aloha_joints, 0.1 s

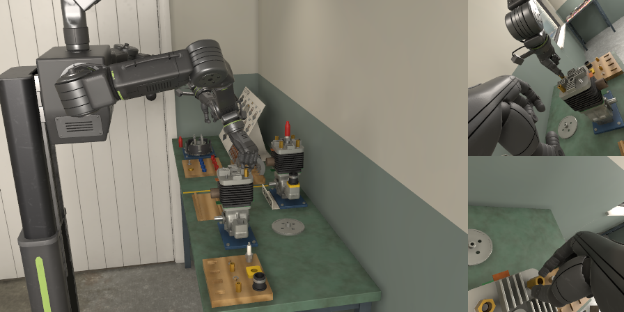R joints 104 3 -128 90 84 -76 142, 515 -29 240, -6 10 -99, 57 -81 -12, 6, tips 12 26 105, 13 50 105, 6 38 52, -8 35 47, -18 35 43. L joints 79 80 -93 114 129 -37 -61, 448 228 313, 12 -29 -95, -35 88 -31, 18, tips 14 -18 90, 14 -60 91, 5 -36 62, -8 -34 55, -18 -32 50. Torso joints 855. Base. Camera 230 -1392 776, 17 93 -34, 98 -18 -2
[1.384, 1.389, -1.632, 1.989, 2.253, -0.654, -1.060, 0.22, 0.014, -0.018, 0.090, 0.014, -0.060, 0.091, 0.005, -0.036, 0.062, -0.008, -0.034, 0.055, -0.018, -0.032, 0.050, 1.815, 0.060, -2.232, 1.576, 1.463, -1.325, 2.475, 0.07, 0.012, 0.026, 0.105, 0.013, 0.050, 0.105, 0.006, 0.038, 0.052, -0.008, 0.035, 0.047, -0.018, 0.035, 0.043, 0.855, 0.000, 0.000, 0.000]

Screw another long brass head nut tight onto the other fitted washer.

[1.381, 1.389, -1.633, 1.989, 2.254, -0.651, -1.064, 0.23, 0.014, -0.018, 0.090, 0.014, -0.060, 0.091, 0.005, -0.037, 0.062, -0.008, -0.034, 0.055, -0.017, -0.033, 0.050, 1.845, 0.175, -2.235, 1.706, 1.291, -1.131, 2.106, 0.12, 0.012, 0.023, 0.105, 0.013, 0.054, 0.105, 0.006, 0.038, 0.053, -0.009, 0.035, 0.048, -0.018, 0.035, 0.044, 0.856, 0.000, 0.000, 0.000]
